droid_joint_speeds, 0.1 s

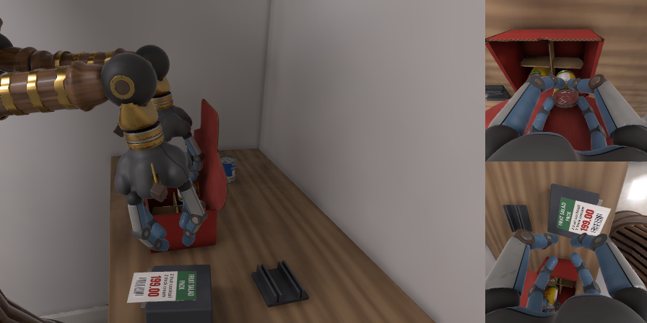R joints 23 -11 -5 111 3 -88 -152, 493 -344 152, 21 0 -98, -69 71 -15, 41, tips 0 -35 179, 25 0 179, 0 26 179, -40 0 179. L joints -84 9 56 92 -13 -86 -19, 552 -45 138, 20 0 -98, -69 71 -14, 45, tips 0 17 177, 17 0 178, 0 -48 178, -47 0 178. Torso joints 689. Base. Camera 415 -928 532, 31 88 -37, 95 -31 6

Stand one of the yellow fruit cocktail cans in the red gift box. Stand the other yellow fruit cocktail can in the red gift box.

[0.00, 0.00, 0.00, 0.00, 0.00, 0.00, 0.00, 0.83, 0.000, -0.027, 0.001, 0.000, 0.000, 0.000, 0.000, 0.000, 0.000, 0.043, 0.000, 0.001, 0.13, 0.09, -0.03, -0.35, -0.07, 0.23, -0.04, 0.85, 0.000, 0.000, 0.000, 0.000, 0.000, 0.000, 0.000, 0.000, 0.000, 0.000, 0.000, 0.000, 0.000, 0.000, 0.000, 0.00]
